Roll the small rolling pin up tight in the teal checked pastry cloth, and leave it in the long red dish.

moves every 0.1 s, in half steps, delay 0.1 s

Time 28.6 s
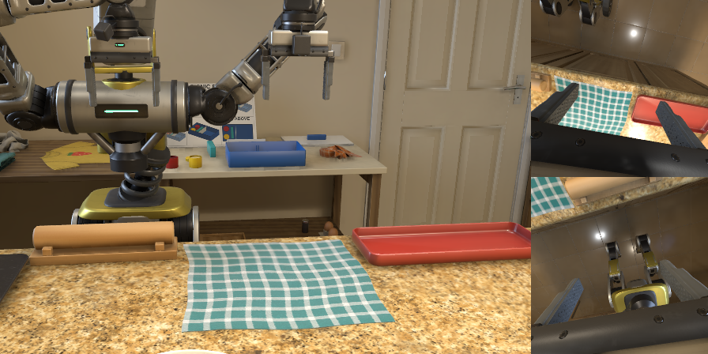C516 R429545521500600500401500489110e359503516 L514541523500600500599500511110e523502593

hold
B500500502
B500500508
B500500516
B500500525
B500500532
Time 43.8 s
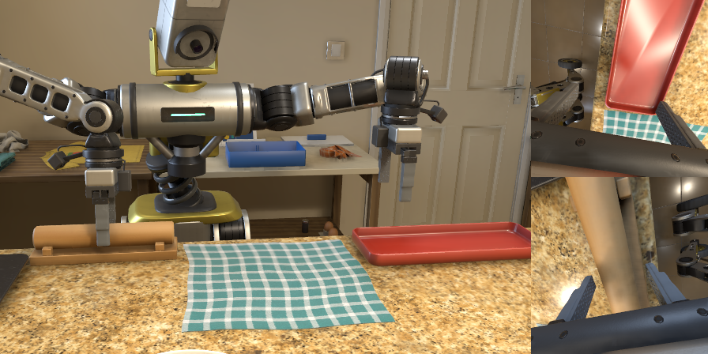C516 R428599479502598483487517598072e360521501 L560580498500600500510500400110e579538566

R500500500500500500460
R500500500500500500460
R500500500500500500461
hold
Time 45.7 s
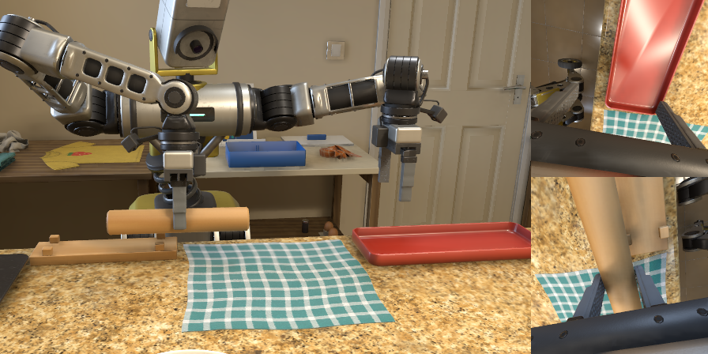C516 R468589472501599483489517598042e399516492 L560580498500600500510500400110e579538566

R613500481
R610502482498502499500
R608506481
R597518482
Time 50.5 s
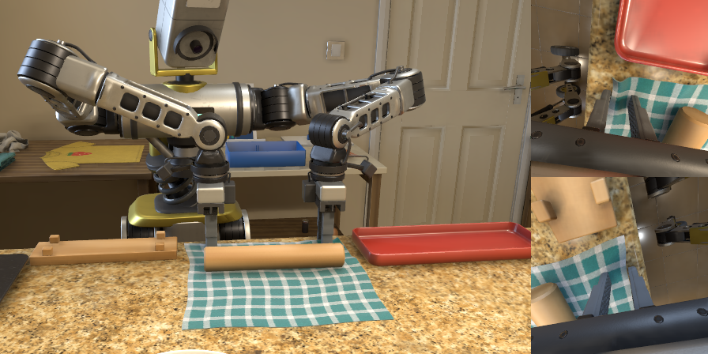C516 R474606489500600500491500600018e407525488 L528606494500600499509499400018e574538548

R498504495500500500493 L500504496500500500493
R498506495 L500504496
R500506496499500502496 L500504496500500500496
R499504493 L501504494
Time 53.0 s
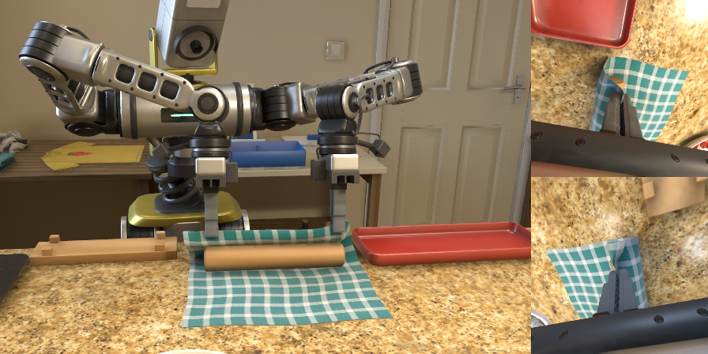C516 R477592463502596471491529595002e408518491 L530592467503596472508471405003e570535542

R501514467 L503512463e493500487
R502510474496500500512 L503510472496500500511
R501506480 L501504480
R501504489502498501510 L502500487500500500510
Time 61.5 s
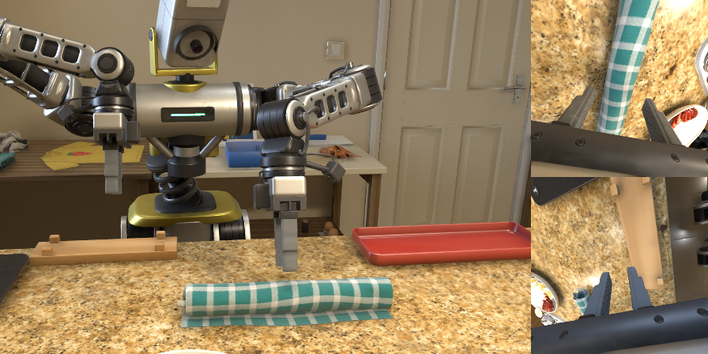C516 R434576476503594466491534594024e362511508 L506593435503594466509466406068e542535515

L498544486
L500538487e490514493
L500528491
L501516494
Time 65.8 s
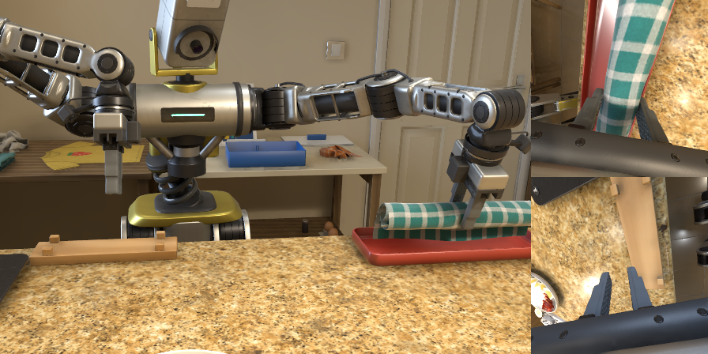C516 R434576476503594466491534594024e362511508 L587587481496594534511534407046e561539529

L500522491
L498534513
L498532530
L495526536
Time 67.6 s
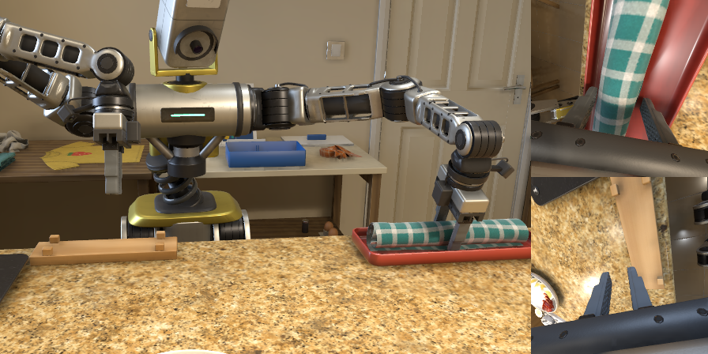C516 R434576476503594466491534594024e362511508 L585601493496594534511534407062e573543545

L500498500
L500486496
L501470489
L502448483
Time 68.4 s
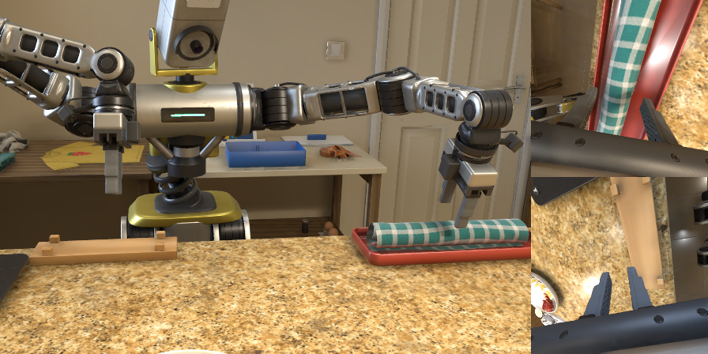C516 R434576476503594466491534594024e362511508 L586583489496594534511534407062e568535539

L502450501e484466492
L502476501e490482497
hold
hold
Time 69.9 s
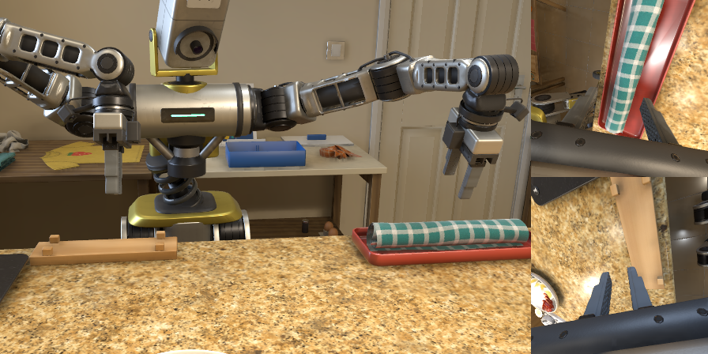C516 R434576476503594466491534594024e362511508 L586574489496594534511534407062e566531538

hold
hold
hold
hold
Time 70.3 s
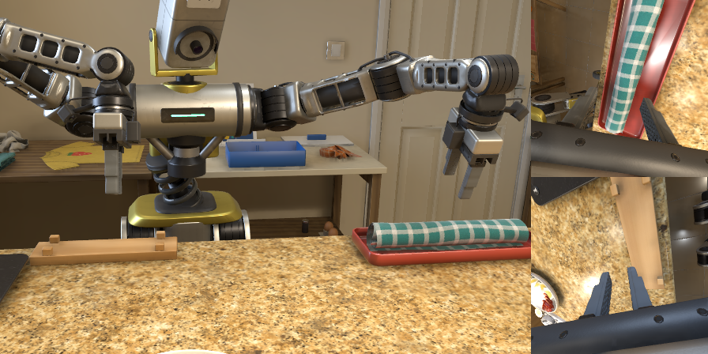C516 R434576476503594466491534594024e362511508 L586574489496594534511534407062e566531538

done
